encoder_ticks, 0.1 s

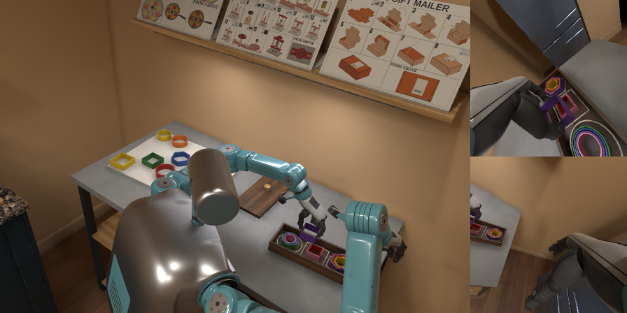R joints 145 63 -67 97 95 -116 35, 436 -363 389, 0 0 -100, 100 0 0, 96, tips 15 -12 123, 21 106 124, 4 106 125. L joints 106 24 -79 93 83 -66 14, 570 3 108, -1 1 -100, -56 83 2, 35, tips 15 -12 124, 15 -80 125, 7 -45 63. Torso joints 168. Base. Camera -190 -759 1110, 40 72 -56, 89 -45 6
3700,2769,1287,3153,3128,733,2448,96,15,-12,123,21,106,124,4,106,125,3253,2326,1145,3105,2993,1300,2205,35,15,-12,124,15,-80,125,7,-45,63,168,0,0,2048

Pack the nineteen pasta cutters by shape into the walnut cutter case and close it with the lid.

3700,2769,1287,3153,3129,733,2448,96,15,-12,123,21,106,124,4,106,125,3237,2266,1134,3051,2971,1325,2193,20,15,-23,123,16,-69,124,7,-44,63,168,0,0,2048
